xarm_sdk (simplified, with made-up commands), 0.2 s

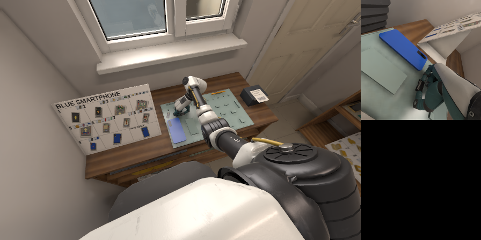R 503 -233 8, 0 -2 -100, 0 100 -2, 17, tips 17 23 106, 17 68 107, 6 44 74, -10 40 65, -21 39 59. Base. Camera 65 -31 708, 49 -21 -85, -39 -92 1
arm.set_servo_cartesian([502.8, -233.1, 7.9, -179.0, 0.2, -179.8])
arm.set_gripper_position(153)
arm.move_thumb(16.7, 23.4, 106.4)
arm.move_index(17.3, 67.8, 107.1)
arm.move_middle(6.5, 43.7, 73.6)
arm.move_ring(-9.7, 40.4, 65.0)
arm.move_little(-21.1, 39.4, 58.8)
base.move(0.0, 0.0, 0.0)

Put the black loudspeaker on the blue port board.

arm.set_servo_cartesian([502.5, -233.9, 6.7, -178.9, 0.2, -179.8])
arm.set_gripper_position(17)
arm.move_thumb(16.8, 26.0, 105.7)
arm.move_index(17.1, 64.0, 106.4)
arm.move_middle(6.5, 43.7, 70.6)
arm.move_ring(-9.7, 40.4, 62.1)
arm.move_little(-21.0, 39.4, 56.3)
base.move(0.0, -0.2, 0.0)
